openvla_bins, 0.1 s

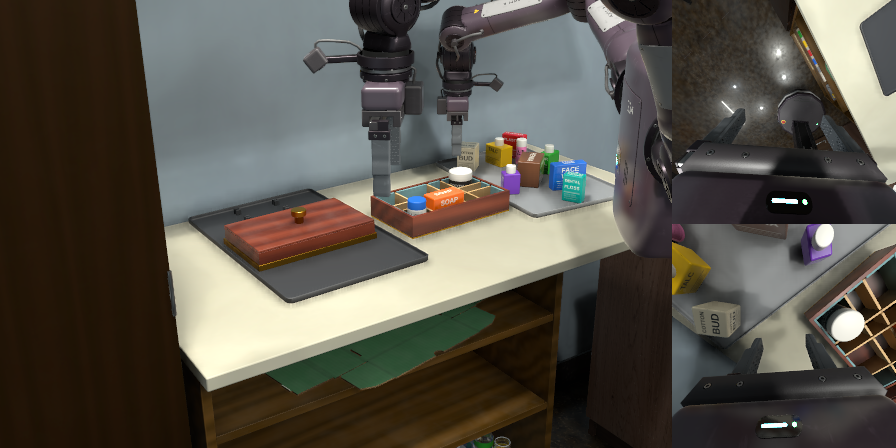R 277 -180 1919, 3 93 38, -12 38 -92, 61. L 66 -69 1069, 4 92 39, 17 -39 91, 110. Base. Camera 682, -4 -92 -39

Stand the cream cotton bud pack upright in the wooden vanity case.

135 122 144 129 138 132 142 128 128 128 128 128 128 255 128 128 128
